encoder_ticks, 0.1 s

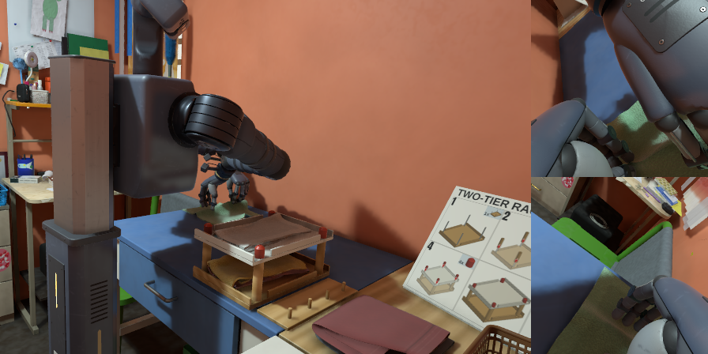R joints 68 -8 -88 64 77 -48 -15, 482 234 43, 0 1 -100, 12 99 1, 39, tips 15 20 124, 21 74 126, 4 74 125, -13 75 122, -28 77 109. L joints 68 35 -75 57 111 -76 -83, 601 209 50, 0 1 -100, 11 99 1, 0, tips 15 -32 124, 21 -47 125, 3 -45 124, -12 -47 121, -28 -49 109. Torso joints 672. Base. Camera -499 -839 432, 76 62 -18, 64 -77 7
2826,1960,1044,2774,2930,1502,1880,39,15,20,124,21,74,126,4,74,125,-13,75,122,-28,77,109,2824,2446,1199,2692,3306,1186,1100,0,15,-32,124,21,-47,125,3,-45,124,-12,-47,121,-28,-49,109,672,0,0,2048

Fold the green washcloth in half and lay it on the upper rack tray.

2810,1960,1042,2761,2927,1517,1864,39,15,20,124,21,74,126,4,74,125,-13,75,122,-28,77,109,2824,2446,1199,2692,3306,1186,1100,0,21,-74,103,18,-25,113,6,-36,119,-12,-47,121,-28,-50,109,672,0,0,2048
